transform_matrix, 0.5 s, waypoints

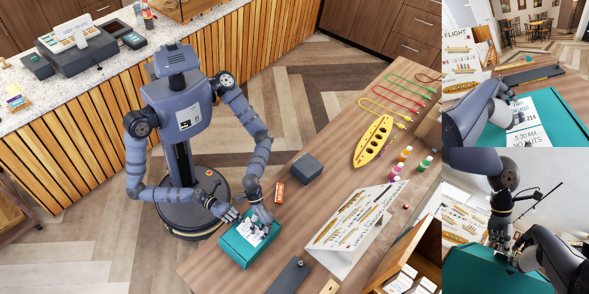R 591 -57 113, 84 33 -44, 47 -2 88, 4, tips 15 33 125, 15 61 125, 6 44 74, -10 40 66, -21 39 60. L 679 -35 102, 22 -43 -87, -95 -28 -10, 15, tips 15 -26 124, 15 -67 126, 7 -44 74, -10 -40 66, -21 -39 60. Base. Camera 1031 -444 1349, -52 35 -78, 58 82 -2
right matrix: -0.280 0.473 0.835 0.591 0.945 -0.015 0.326 -0.057 0.167 0.881 -0.443 0.113; gripper: 0.004; thumb: 0.015 0.033 0.125; index: 0.015 0.061 0.125; middle: 0.006 0.044 0.074; ring: -0.010 0.040 0.066; little: -0.021 0.039 0.060
left matrix: 0.199 -0.954 0.223 0.679 -0.856 -0.280 -0.435 -0.035 0.477 -0.104 -0.873 0.102; gripper: 0.015; thumb: 0.015 -0.026 0.124; index: 0.015 -0.067 0.126; middle: 0.007 -0.044 0.074; ring: -0.010 -0.040 0.066; little: -0.021 -0.039 0.060
base: 0.000 0.000 0.000

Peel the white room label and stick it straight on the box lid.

right matrix: -0.280 0.474 0.835 0.584 0.945 -0.016 0.326 -0.064 0.168 0.880 -0.444 0.114; little: -0.021 0.039 0.059
left matrix: 0.201 -0.954 0.224 0.681 -0.858 -0.282 -0.429 -0.034 0.472 -0.106 -0.875 0.096; gripper: 0.013; thumb: 0.012 -0.028 0.124; middle: 0.006 -0.044 0.074
